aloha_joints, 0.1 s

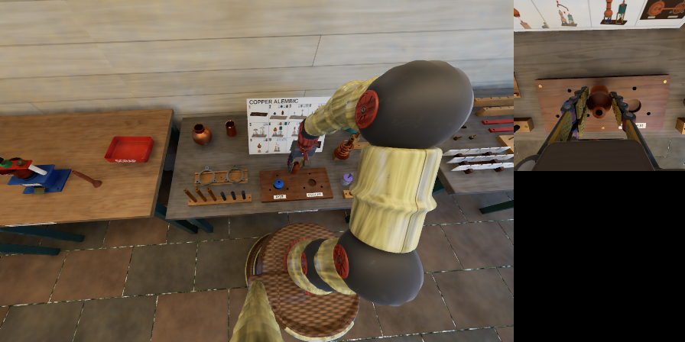R joints 5 0 37 110 2 32 -7, 462 -31 105, 1 2 -100, 0 -100 -2, 41. Torso joints 120. Base. Camera 40 187 872, 47 -3 -88, -6 -100 0
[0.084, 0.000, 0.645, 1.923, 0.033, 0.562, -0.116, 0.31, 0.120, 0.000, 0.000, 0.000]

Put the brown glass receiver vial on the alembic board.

[0.211, -0.034, 0.660, 1.970, 0.015, 0.539, -0.227, 0.28, 0.120, 0.000, 0.000, 0.000]
